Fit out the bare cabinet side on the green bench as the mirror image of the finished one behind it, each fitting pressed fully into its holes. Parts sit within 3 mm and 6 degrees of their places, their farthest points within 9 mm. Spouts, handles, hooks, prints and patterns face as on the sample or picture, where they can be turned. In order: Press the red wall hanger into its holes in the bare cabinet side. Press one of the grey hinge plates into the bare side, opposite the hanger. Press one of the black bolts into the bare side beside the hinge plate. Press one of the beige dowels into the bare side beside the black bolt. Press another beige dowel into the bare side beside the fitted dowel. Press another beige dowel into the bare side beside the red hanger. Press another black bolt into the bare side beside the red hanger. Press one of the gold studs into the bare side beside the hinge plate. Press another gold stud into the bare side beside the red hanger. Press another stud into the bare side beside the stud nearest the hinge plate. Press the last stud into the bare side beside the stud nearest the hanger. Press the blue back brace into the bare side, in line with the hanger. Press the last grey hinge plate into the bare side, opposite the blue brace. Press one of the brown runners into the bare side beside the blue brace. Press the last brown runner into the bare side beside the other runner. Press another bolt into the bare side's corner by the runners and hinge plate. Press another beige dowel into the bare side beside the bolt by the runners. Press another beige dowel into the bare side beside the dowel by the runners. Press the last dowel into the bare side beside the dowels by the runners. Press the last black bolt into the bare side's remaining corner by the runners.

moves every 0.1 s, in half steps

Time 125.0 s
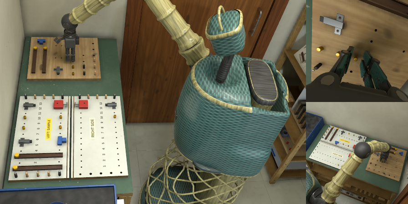C546 R435855657500600500485500599030e518713634

R500520500
R500514500
R501506497
R501502497
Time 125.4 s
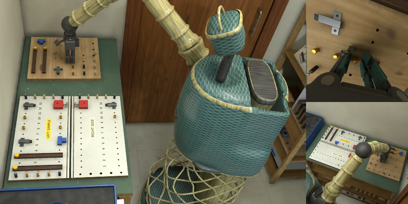C546 R435859658500600500485500599030e517715635

R500500500500500500470
R500500500
hold
hold
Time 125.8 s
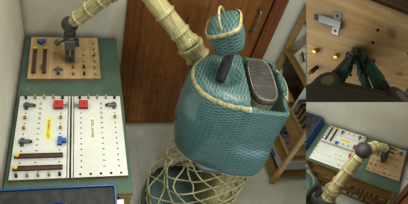C546 R435859658500600500485500599011e517715635

hold
hold
R502486499
R502472499
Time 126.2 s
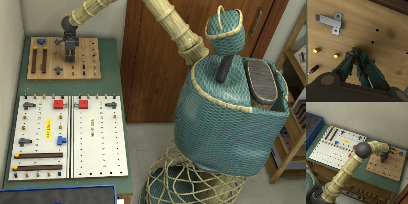C546 R435857658500600500485500599011e517714635

R501454497
R501444493
R508444464
R516452430
